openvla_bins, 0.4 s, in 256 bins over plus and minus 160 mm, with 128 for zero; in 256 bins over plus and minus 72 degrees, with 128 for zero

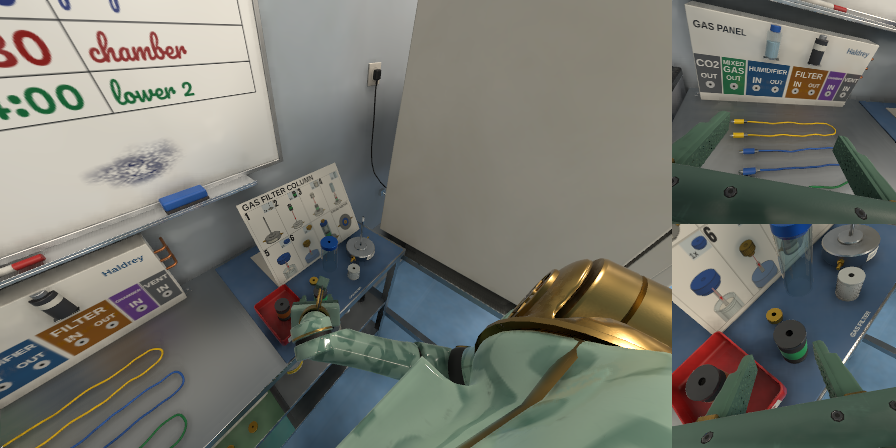R -53 212 628, -6 -1 100, 100 -4 6, 60. L -514 396 223, -47 -29 83, 87 -32 38, 110. Base. Head -37 40. Camera 658, 0 -77 -64

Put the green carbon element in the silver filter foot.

130 128 133 129 133 131 140 128 128 128 128 128 128 255 128 128 128 128 128
